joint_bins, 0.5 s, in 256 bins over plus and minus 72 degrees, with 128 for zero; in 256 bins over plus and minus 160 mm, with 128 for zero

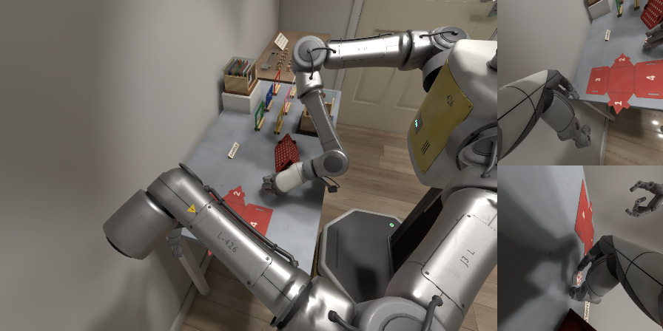R joints 92 10 -114 116 21 -93 76, 526 116 13, 61 -42 -67, 60 80 4, 24, tips 14 21 134, 17 74 135, 7 47 80, -11 43 72. L joints 59 73 -45 87 103 -72 -29, 681 422 149, -5 7 -100, -59 80 9, 39, tips 13 -13 128, 16 -89 129, 7 -47 80, -11 -43 71. Torso joints 633. Base. Camera 432 631 678, 21 -64 -74, -96 -27 -4

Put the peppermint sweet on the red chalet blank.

128 128 128 128 128 128 128 12 128 130 128 128 123 128 128 128 128 128 128 128 128 128 128 128 128 128 128 96 128 128 128 128 128 128 128 128 128 128 128 128 128 128 128 128
